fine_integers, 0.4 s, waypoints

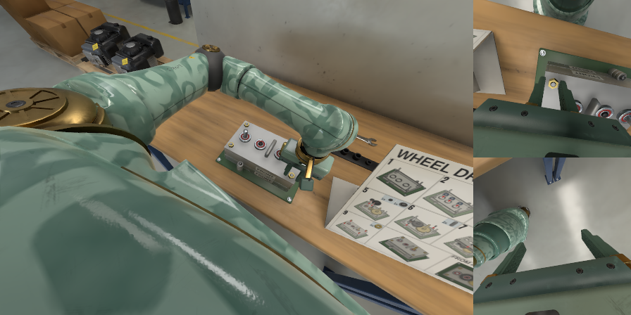R 120 -527 129, 0 -1 -100, 1 -100 1, 110. L 360 37 105, 0 0 -100, -13 99 0, 27. Base. Head 40 60. Camera 106 43 539, 38 32 -87, 64 -77 0
12011,-52655,12939,31340,104,-17,11000,36033,3668,10462,-1981,31323,-28,2702,0,0,0,6987,10496

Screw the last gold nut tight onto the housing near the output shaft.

12021,-52665,12936,31340,105,-16,11000,35975,3649,10407,-16260,26838,-16,2702,3,-3,-2,6979,10494
